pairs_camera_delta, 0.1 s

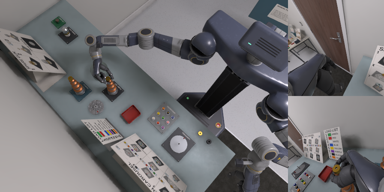R -195 -90 1201, 71 61 36, -54 79 -29, 11, tips 15 29 124, 15 65 125, 6 43 74, -10 40 66, -21 39 59. L 377 376 901, -34 38 86, -21 -92 33, 32, tips 16 -14 124, 15 -79 125, 6 -43 74, -10 -40 66, -21 -39 59. Base. Camera 1300, 0 -33 -94

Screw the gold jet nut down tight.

R: position x=+3 y=+3 z=-1 rotation rx=+0.0 ry=-1.1 rz=-2.2 grip=+1 thumb thumb_x=+0 thumb_y=+0 thumb_z=+0 index index_x=+0 index_y=+0 index_z=+0 middle middle_x=+0 middle_y=+1 middle_z=+4 ring ring_x=+0 ring_y=+0 ring_z=+0 little little_x=+0 little_y=+0 little_z=+0 | L: position x=+0 y=+1 z=+0 rotation rx=+0.1 ry=-0.1 rz=+0.0 grip=-1 thumb thumb_x=+0 thumb_y=+0 thumb_z=+0 index index_x=+0 index_y=+0 index_z=+0 middle middle_x=+0 middle_y=+0 middle_z=-1 ring ring_x=+0 ring_y=+0 ring_z=+0 little little_x=+1 little_y=+0 little_z=+0 | base forward=+0 left=+0 turn_left=+0.0
